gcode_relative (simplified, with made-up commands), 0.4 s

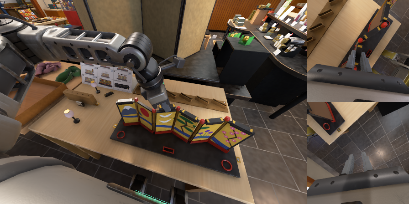R 390 -430 262, 0 0 -100, 91 -42 0, 24. L 356 41 221, 16 -37 -91, -93 -38 0, 16. Base. Head 16 48. Camera 116 22 505, 64 18 -74, 28 -96 0

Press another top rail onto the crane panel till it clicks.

T1 G91 G1 X0.0 Y0.0 Z0.0 A0.0 B0.0 C0.0 S24.9
T2 G91 G1 X-0.1 Y1.6 Z-18.5 A0.0 B0.0 C0.0 S0.0
